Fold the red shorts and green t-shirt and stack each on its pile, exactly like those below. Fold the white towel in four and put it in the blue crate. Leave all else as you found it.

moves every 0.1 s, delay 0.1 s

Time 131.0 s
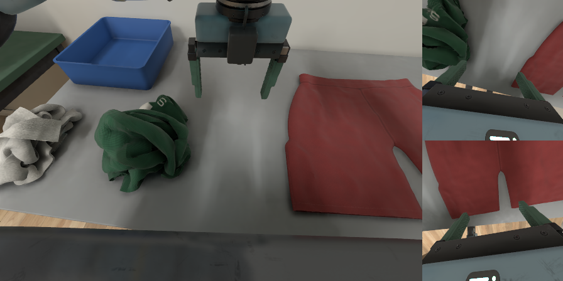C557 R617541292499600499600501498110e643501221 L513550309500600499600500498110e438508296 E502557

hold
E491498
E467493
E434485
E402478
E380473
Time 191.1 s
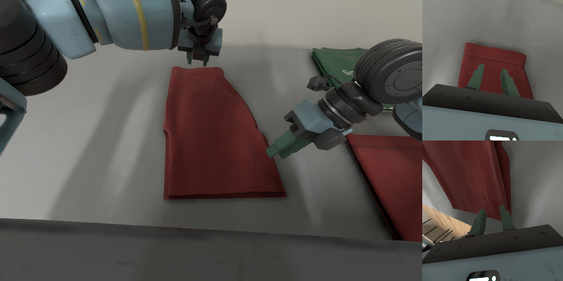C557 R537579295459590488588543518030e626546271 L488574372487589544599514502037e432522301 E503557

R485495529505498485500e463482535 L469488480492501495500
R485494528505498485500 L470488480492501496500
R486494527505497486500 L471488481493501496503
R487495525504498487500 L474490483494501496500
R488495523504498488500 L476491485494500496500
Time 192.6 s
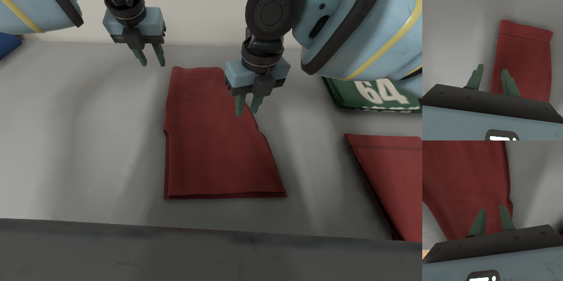C557 R525574319500600499596500528030e596533291 L464564354501597525600500497040e404520292 E503557

R508502506500503503500 L507504473496500497500
R509504507499504503500 L506506471495500497500e491500495
R509506507499505503500 L507508470494499497500e493500496
R508507506499505504500 L507511471494499497500
R508508505500505504503 L506513473494499497500
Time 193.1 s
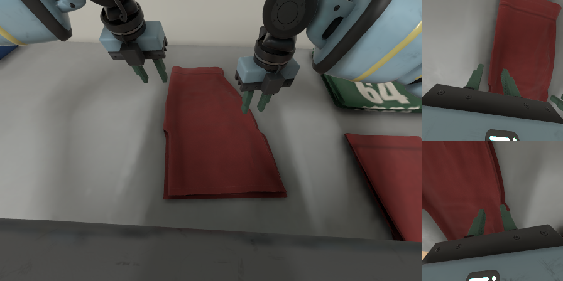C557 R530576323495600499598506521033e601535289 L467566338506598518600495499040e399520289 E503557

R506510505500505504500e508504496 L506514476494499496500
R505511504499505504500 L505516479494499496500
R503511503499505504500 L504518483494500497500
R502511502500504503500 L503519487494500497497
R501512501500503502500 L502518492495499497497
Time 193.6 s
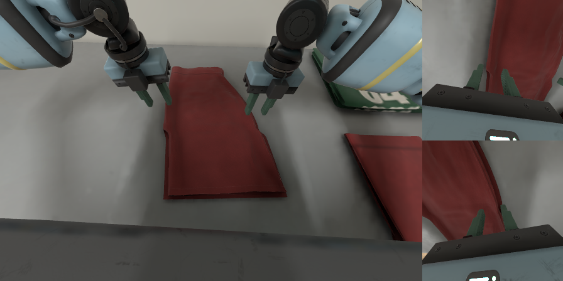C557 R533581325487599498599513511036e606539287 L471575326512599507599488502040e395525288 E503557

R500513500500502501503 L501519496496499497500
R500514501 L501521499
R500514500 L500523500499500500500
R500514500 L500522500
R500512500 L500520500e500506500
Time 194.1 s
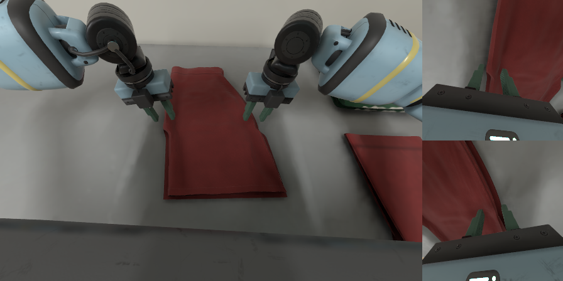C557 R533589326485599499599515508039e607544286 L471587323515599501599485504037e394533288 E503557

R500507500 L500512500
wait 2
L500500500
hold
R500502500 L500502500
R500504500 L500504500
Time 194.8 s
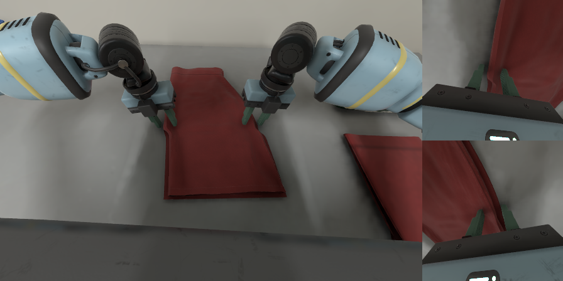C557 R533592326485599499599515508039e607545286 L471592324515599501599485503037e394534288 E503557

hold
R501501500 L500501500
R500500500500500500497
R500500500
hold
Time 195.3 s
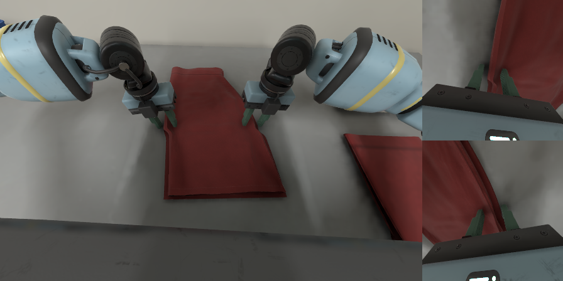C557 R533593326485599499599515508036e607546286 L471593324515599501599485503037e394534288 E503557

hold
hold
R500501500 L500502500
R500502500 L500503500
R500502500
R500502500500500500503
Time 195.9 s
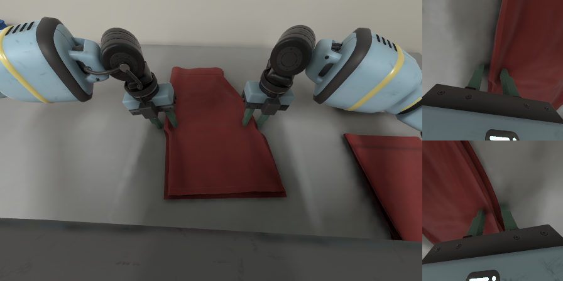C557 R533594326485599499599515508036e607546286 L471594324515599501599485503037e394535288 E503557

hold
hold
R501502500500500500497
hold
hold
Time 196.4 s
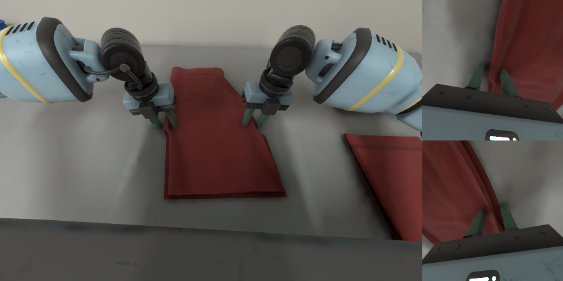C557 R533594326485599499599515508035e607546286 L471594324515599501599485503037e394535288 E503557

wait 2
R499502500499500500497 L502501500500500500495
R497502500499500500490 L503501500500500500490
R496502500 L504501500
R496502500500500500495 L503501501500500499494
R496502500 L503501501
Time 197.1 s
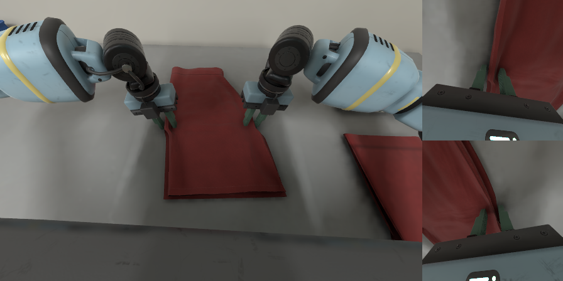C557 R532594326485599498599515508026e606546286 L472594324515599501599485503027e395535289 E503557

R496502500500500501494 L502501501500500500494
R496502500 L503501501
R496502499500499500492 L503501500500500500492
R495502499500499500492 L505501500500500500492
R494502500500500500500 L506501500500500500494
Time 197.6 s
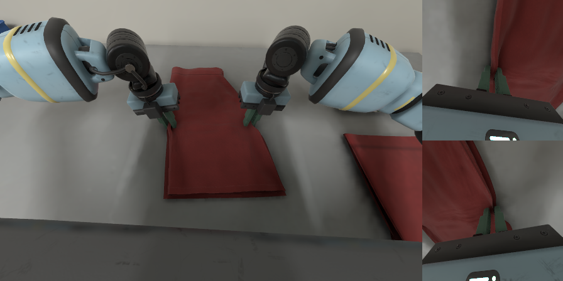C557 R530594326485599498598515508009e605546287 L474594324516599501599484504011e397535290 E503557

L504501500500500500494
L501501500500500500495
L500501500500500500495
L500501500500500500495
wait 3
R499498500501500500500 L500496500
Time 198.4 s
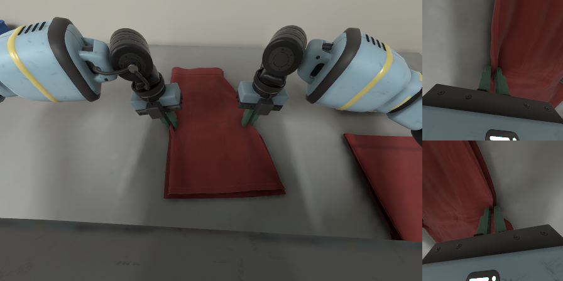C557 R529594326485599498598516508009e604546287 L475594324516599501599484503010e397535290 E503557

R499492500501500501500 L500491500501500499500
R500487500501501502500 L500486500502500498500
R500483500502501502495 L500483500502499498500
R501480500503501502500 L500481500502499499500
R501479500503501502500e505488499 L500479500503500499500
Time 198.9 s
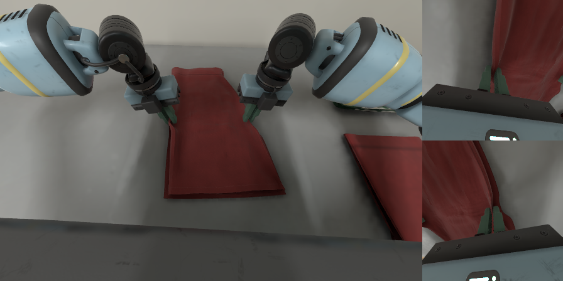C557 R529586326482598502598518507006e606544286 L475586324518598504598482504009e396532289 E503557

R500479499502501502500 L500478500503500498500e495487496
R500477499502502502500 L499477500503499498500e495489496
R500476500503502502500 L499477500502499498500e495491496
R500478500502501502500 L499478499502500498500e496490496
R500481501502501502500 L500480500503500498500
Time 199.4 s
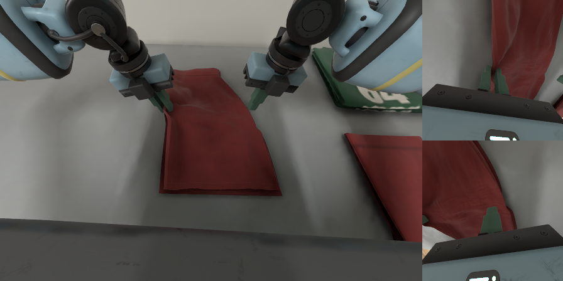C557 R529574325478597507598521505000e608538286 L475575324521597509598478504009e394527287 E503557

R500491500 L500490500
hold
hold
R500500500
hold
R500500500500500500508 L500500500500500500490
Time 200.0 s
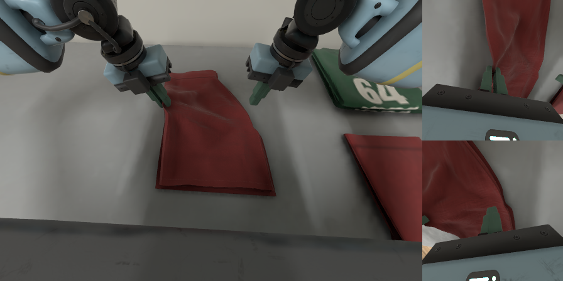C557 R529571325477597508597523505000e608536286 L475571324522597511597477503006e393525286 E503557

R500501500 L499503500
R500503499499500499513 L497507500499501501500
R499505498498499498500 L495512500498502502500
R499506498498499498510 L495515501498502502500
R499507498498499499500 L494516501497502502500
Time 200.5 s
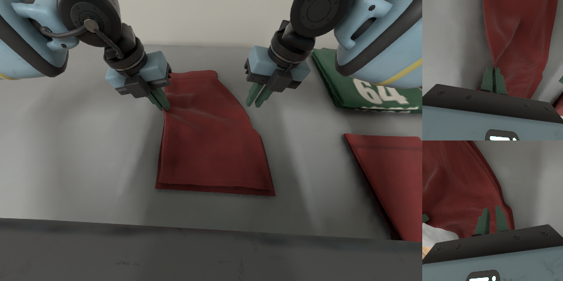C557 R529573325479598506598521505021e608537286 L474575324521597509598479502003e392527286 E503557

R500507498498499499509 L494517501497502502500
R500508498498500498500 L494519501498502502500
R499508497497500497509 L493519501498502502500
R499507497497499498500 L493518501497502502500
R499506498498499499505 L494516501497501502500
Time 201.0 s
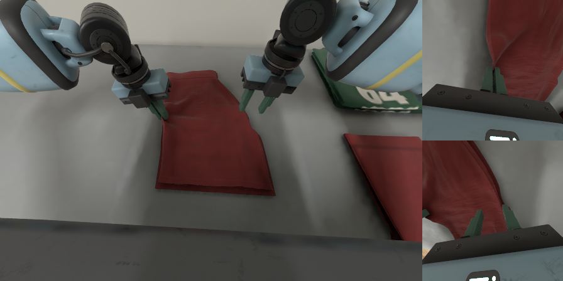C557 R529577324482598502598518506043e606538287 L470585324518598503598482499003e392531287 E503557

R500505499499499499500 L496514500498501502500
R500504499499499498500 L496512500499502501500
R500503499499500499500 L497507500499501501500
hold
hold
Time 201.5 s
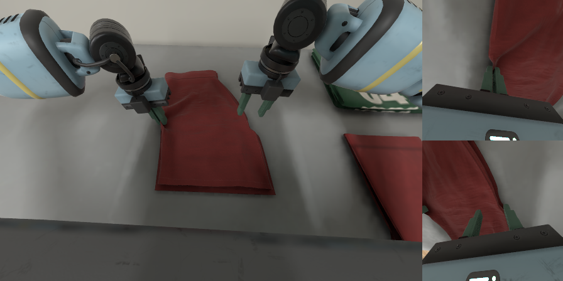C557 R529579323484599499599516506048e605539288 L468591325516599500599484498004e392534287 E503557

R500500500
R500500500500500500503 L499503500500500500516
R499502501 L499500500
R498504502500500499504 L500495499500500500519
R497507503 L502491499
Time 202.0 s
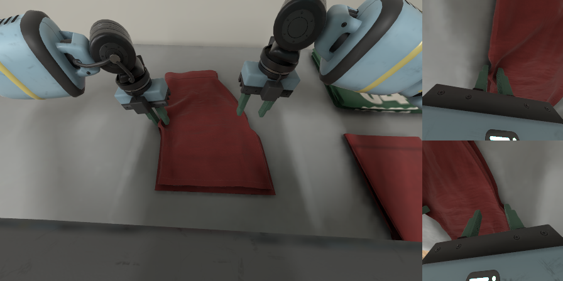C557 R528580323485599499599515506052e604539288 L468590324516599500599484498031e392534287 E503557

R496509504500501499503 L502491500500499501516e505491503
R495509505500501498500 L503490500500498502500
R496509505 L503489500500497502513
R496508504500501499500 L503489500500497502500
R497507503500501499500 L504491500500498501500
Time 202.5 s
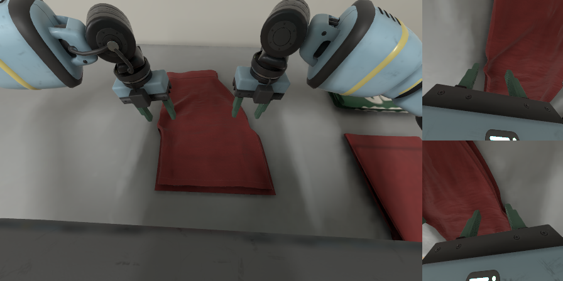C557 R526584325487599499599513505055e601541289 L469585324513599500599487501058e394530288 E503557

R498504502 L502494500500499501500
hold
L500500500
hold
R500500500500500500503
R500502500 L500504500
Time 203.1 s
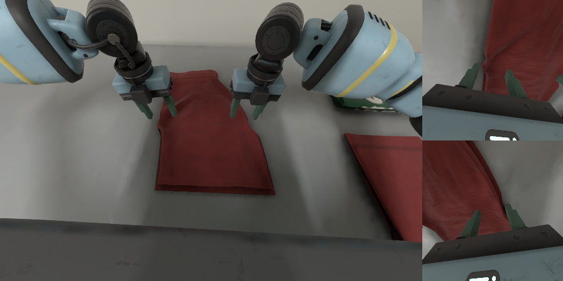C557 R526586326488599499599512504057e600542290 L470583324512599501599488503058e395529288 E503557

R500505500 L500508501
R499509500 L500513502
R499511500 L501515502
R499510500 L501515502
R500508500 L500513502
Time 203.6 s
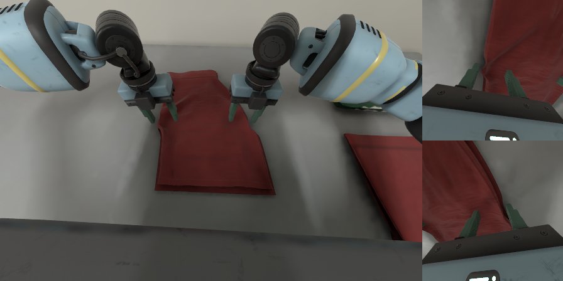C557 R525590326488599499599512504058e600543289 L470589325512599501599488502058e396531289 E503557

R500507500e500500500 L500510501
R500506500 L500507500
R500505500 L500505500
R500504500 L500504500
R500502500
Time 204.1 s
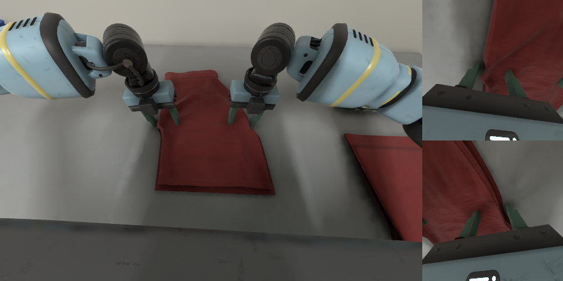C557 R525593326488599499599512504058e600545289 L470593325512599501599488502058e396534289 E503557

L500501500
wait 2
R498501500500500500494 L502501500499500500494
R497501500500500500487 L503501500500500500487
R496501500 L504501500500500499500
R496500500500500500493 L504500500500500499493
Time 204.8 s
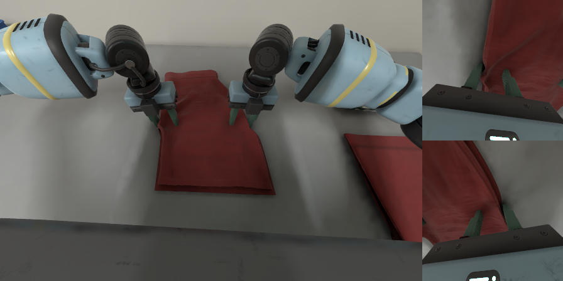C557 R524594326488599499599512504045e599545290 L471594325512599500599488503045e396534289 E503557

R495501500 L504500500
R496501500500500500494 L504500500500500500493
R496500500 L504500500
R497500500500500500493 L504501500500500500494
R497500500 L504501500
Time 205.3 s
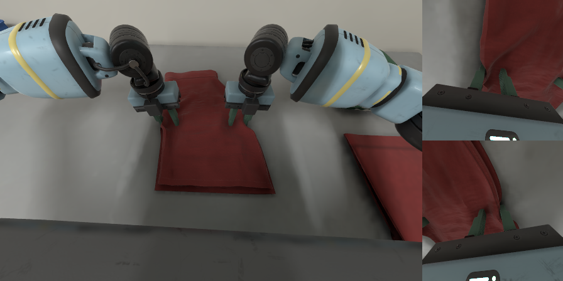C557 R522594326488599499599512504026e597545290 L473594325512599500599488503026e398534290 E503557

R497501500500500500493 L504500500500500500493
R496501500 L504500500
R496500500500500500493 L503500500500500500493
R496500500 L503500501
R496501500500500500493 L504500501500500500494
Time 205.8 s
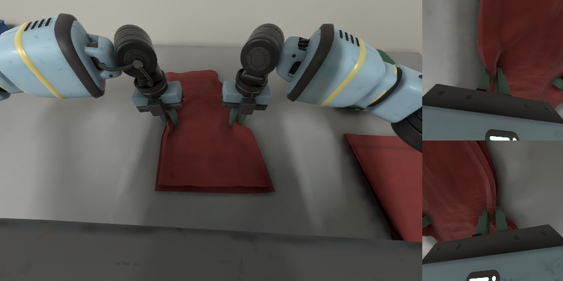C557 R520593326488599499599512504013e596545291 L475594325512599500599488503012e399534291 E503557

R496501500500500500493 L504500500500500500494
R496500500500500500495 L504500500
R497500500500500500495
R499500501500500500495
hold
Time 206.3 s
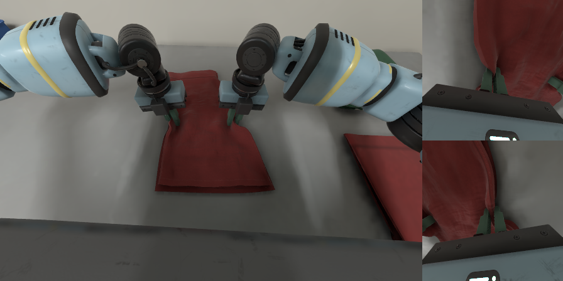C557 R519593326488599499599512504009e594545291 L477593326512599500599488503005e401534292 E503557

R500501500
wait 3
R498495500 L502495500
R497489500 L503489500
R498486500 L502487500
R499486500 L501486500e501489500
